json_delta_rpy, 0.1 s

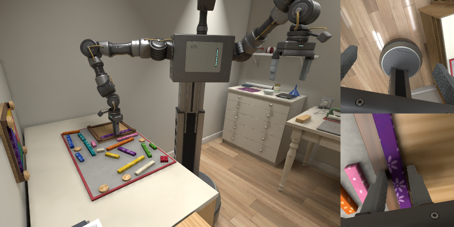R 126 -531 44, 0 0 -100, -85 -52 0, 30. L 589 183 469, 0 0 -100, 0 -100 0, 110. Base. Camera 1197 -325 562, -93 12 -35, 12 99 3

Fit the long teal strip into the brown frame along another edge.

{"right": {"position": {"x": 2.7, "y": -2.6, "z": 11.5}, "rotation": {"roll": 0.0, "pitch": 0.0, "yaw": -1.7}}}
